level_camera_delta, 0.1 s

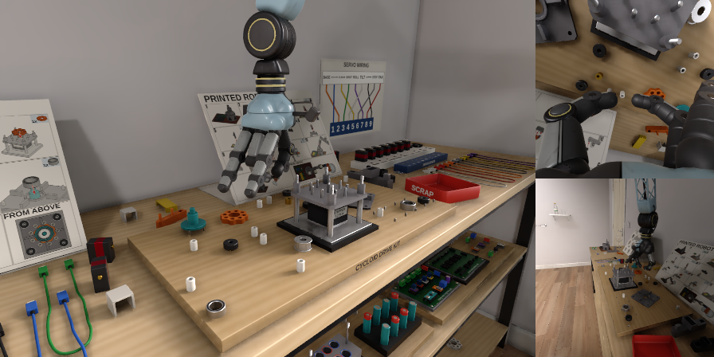R 5 197 667, 0 100 -1, -52 -1 -85, 21, tips 0 -23 158, 30 122 159, 0 21 160, -30 122 159. Camera 293, 0 29 96, 100 1 0

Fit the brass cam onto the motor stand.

R503500505501541499499t500500500i500503497m500500500r500503497
